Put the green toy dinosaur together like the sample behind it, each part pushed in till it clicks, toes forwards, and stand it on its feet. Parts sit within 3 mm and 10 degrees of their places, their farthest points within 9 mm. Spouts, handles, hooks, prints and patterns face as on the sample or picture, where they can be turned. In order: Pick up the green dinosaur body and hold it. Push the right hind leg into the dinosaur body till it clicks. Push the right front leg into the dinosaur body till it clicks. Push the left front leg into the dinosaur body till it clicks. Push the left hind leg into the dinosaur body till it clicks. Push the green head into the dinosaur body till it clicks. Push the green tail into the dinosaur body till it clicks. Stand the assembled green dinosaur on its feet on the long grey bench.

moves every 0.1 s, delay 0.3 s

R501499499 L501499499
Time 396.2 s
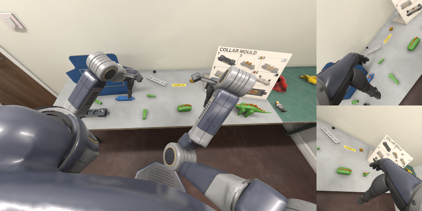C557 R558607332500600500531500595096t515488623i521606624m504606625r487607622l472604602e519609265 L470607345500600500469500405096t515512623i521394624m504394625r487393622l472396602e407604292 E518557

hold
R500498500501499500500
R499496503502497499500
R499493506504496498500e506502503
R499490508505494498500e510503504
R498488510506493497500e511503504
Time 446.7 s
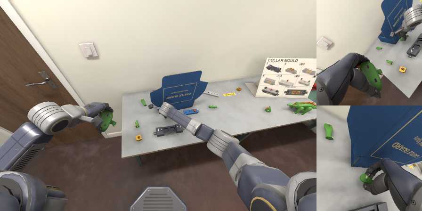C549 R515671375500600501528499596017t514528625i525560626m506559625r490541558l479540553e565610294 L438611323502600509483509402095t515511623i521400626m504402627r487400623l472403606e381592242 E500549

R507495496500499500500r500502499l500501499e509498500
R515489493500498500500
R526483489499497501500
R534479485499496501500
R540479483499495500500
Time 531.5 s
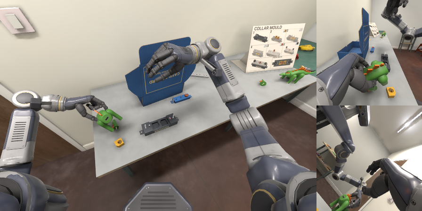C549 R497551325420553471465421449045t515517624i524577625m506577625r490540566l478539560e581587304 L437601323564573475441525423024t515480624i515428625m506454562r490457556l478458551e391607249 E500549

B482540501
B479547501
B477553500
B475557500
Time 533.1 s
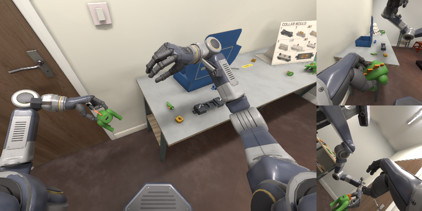C549 R498551325421554471465421449045t515517624i524577625m506577625r490540566l478539560e582587304 L438601323564573475441525423024t515480624i515428625m506454562r490457556l478458551e392607250 E500549

hold
R501500500500503499500 B500500500
R500500500501507498500
R502501501501511497500
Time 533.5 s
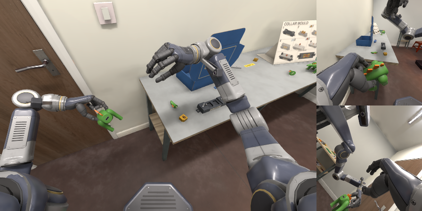C549 R498552325421554471465421449045t515517624i524577625m506577625r490540566l478539560e582587304 L438601323564573475441525423024t515480624i515428625m506454562r490457556l478458551e392607250 E500549

R505502503501515496500
R506502505501517496500
R505502505501517495500e521500487
R505503505501517495500e521498487
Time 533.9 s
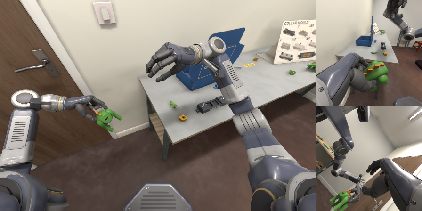C549 R498552326420556480458423452045t515517624i524577625m506577625r490540566l478539560e585587302 L437601323564573475441525423024t515480624i515428625m506454562r490457556l478458551e392607249 E500549

R505502505501517495500e519498487
R504502505501518495500e518497487
R504502505501518495500e518495488
R504503505501517496500e517493488
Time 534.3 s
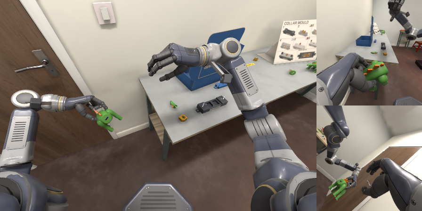C549 R500554329422562501441427465045t515517624i524577625m506577625r490540566l478539560e593588296 L437601323564573475441525423024t515480624i515428625m506454562r490457556l478458551e391607249 E500549

R503503505501517496500 Lt503458483i508543480
R503503505501517495500
R503504506501518495500
R503505506500518495500
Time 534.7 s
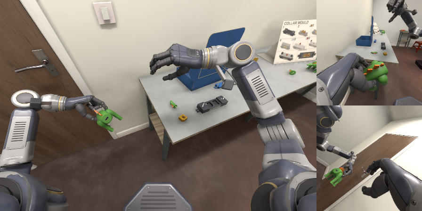C549 R502555333430568522429432482045t515517624i524577625m506577625r490540566l478539560e602586291 L437601323564573475441525423024t515480624i515428625m506454562r490457556l478458551e391607250 E500549

R503506505498517496500e516474491
R503507506498517496500
R503509506497518496500
R503509506497518496500
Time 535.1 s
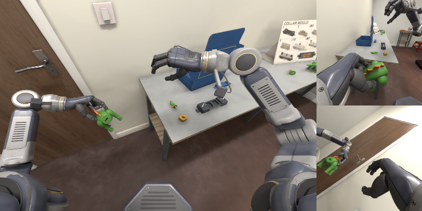C549 R503558337444572540421438502045t515517624i524577625m506577625r490540566l478539560e609579286 L437601323564573475441525423023t512480624i515428625m506454562r490457556l478458551e391607250 E500549

R503509507497517496500 Lt507459484
R502509507497517496500
R502509507497518496500
R503508507497518496500
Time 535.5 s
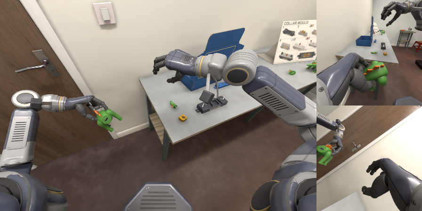C549 R505562341461577550421444526045t515517624i524577625m506577625r490540566l478539560e614565284 L437601323564573475441525423023t512480624i515428625m506454562r490457556l478458551e391607250 E500549

R503508508497518496500
R502509508497518496500
R502509507497518496500e480484519
R503509507497518497500e479486518
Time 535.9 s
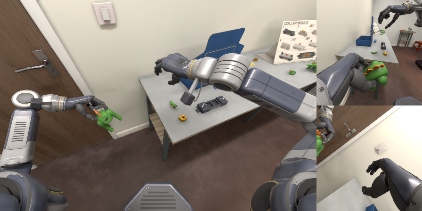C549 R507566345480582554428451548045t515517624i524577625m506577625r490540566l478539560e610558289 L437601323564573475441525423023t513480624i515428625m506454562r490457556l478458551e391607250 E500549

R503510508497518498500e479487517
R503512508496517498500e476491517 L501499499
R503513508495517499500e476494516
R504513509495518499500
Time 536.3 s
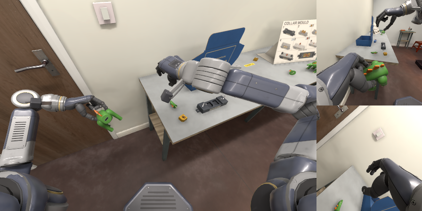C549 R508570348499585553442457569045t515517624i524577625m506577625r490540566l478539560e602552297 L437601323564573475441525423023t513480624i515428625m506454562r490457556l478458551e391607250 E500549

R504513509495518499500 Lt507459483
R503513508495517499500
R504513508495517499500
R504513508495517500500
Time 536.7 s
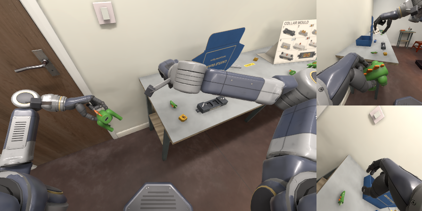C549 R510576352514588545462463585045t515517624i524577625m506577625r490540566l478539560e592548304 L437601323564573475441525423023t513480624i515428625m506454562r490457556l478458551e391607250 E500549

R504513509495518500500e477502510
R504513509496518499500e476500509
R504513509496517499500
R504514509495517500500
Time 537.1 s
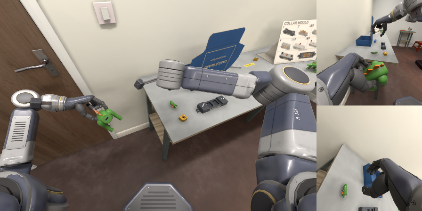C549 R512582356525591532486471595045t515517624i524577625m506577625r490540566l478539560e582549309 L437601323564573475441525423023t514480624i515428625m506454562r490457556l478458551e391607250 E500549

R505515509495517501500
R505516509496517501500
R505518509496517502500
R505519509497517503500
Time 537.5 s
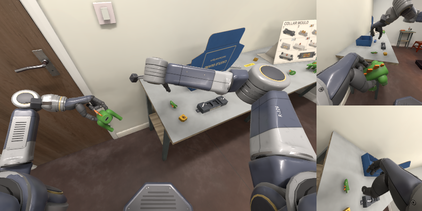C549 R514589360533593517512478597045t515517624i524577625m506577625r490540566l478539560e572551313 L437601323564573475441525423023t514480624i515428625m506454562r490457556l478458551e392607249 E500549

R506519509497518503500e483510503
R506519509497518503500e484509503
R506519508497517504500e484509502
R506519508497517504500
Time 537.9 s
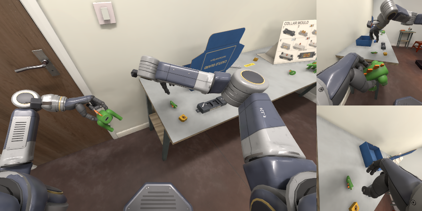C549 R516597364533595502538485591045t515517624i524577625m506577625r490540566l478539560e564556314 L437601323564573475441525423023t514480624i515428625m506454562r490457556l478458551e392607249 E500549

R506519509497517503500
R506520509496517503500
R506519509496517504500
R505518508497517504500
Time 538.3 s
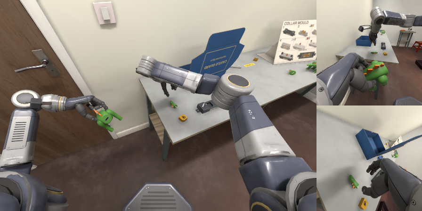C549 R518606368526596489562492578045t515517624i524577625m506577625r490540566l478539560e557560315 L437601323564573475441525423023t514480624i515428625m506454562r490457556l478458551e392607249 E500549

R505518507498516503500
R505514505498512502500
R504508503499508501500
R503504501500504501500
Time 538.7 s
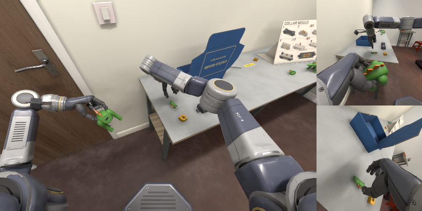C549 R520615372516596477581500559045t515517624i524577625m506577625r490540566l478539560e548565315 L437601323564573475441525423023t514480624i515428625m506454562r490457556l478458551e392607249 E500549

hold
R502499499500500500500
R501499499
hold
